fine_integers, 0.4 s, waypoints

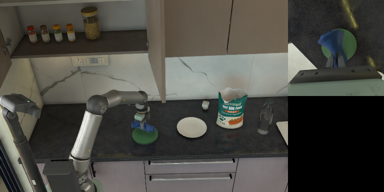R 445 -331 91, 0 0 -100, 89 -45 0, 10. Camera -1010 -435 1452, 79 5 -61, 2 -100 -5
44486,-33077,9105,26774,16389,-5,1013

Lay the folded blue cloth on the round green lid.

44371,-33252,6698,26857,16367,21,609
